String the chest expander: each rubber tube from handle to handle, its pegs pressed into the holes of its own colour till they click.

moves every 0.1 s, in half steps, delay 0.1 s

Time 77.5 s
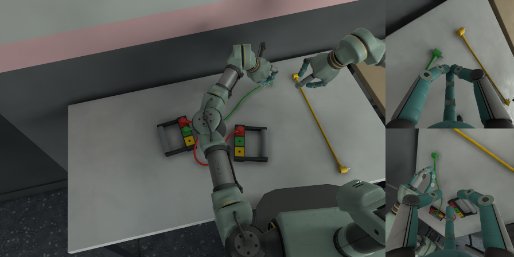C560 R583707417464590524514530406035t500475647i522513647m478513646e663670368 L562736445555580523582443502000t500509647i507496648m494497648e501695366

R497484490 L470510529494454501500
R497478486500498504500 L471532531494440501500
R497478486500498504500 L478548522494442501500
L487542509498458500500
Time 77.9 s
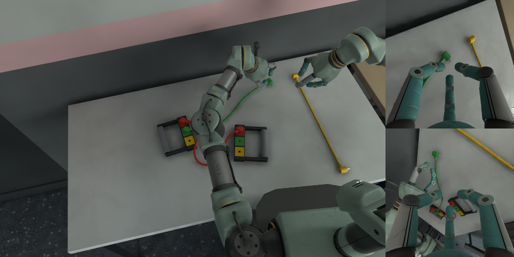C560 R583705416463590523514530406035t500475647i522513647m478513646e663669367 L558739449548582532580444522024t500520646i517490646m483490646e500696366

R497490492
R498494496
hold
hold
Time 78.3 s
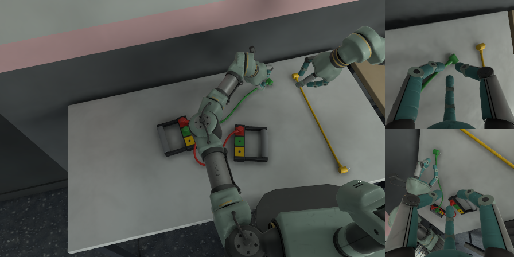C560 R583703415462590523514531406035t500475647i522513647m478513646e664669367 L557743450543582538576444533025t500521646i518490646m483490647e498699366

hold
L498522496498498500500
L496544498498494500500
L496558498
L496554498t500498500i498501500m501501500
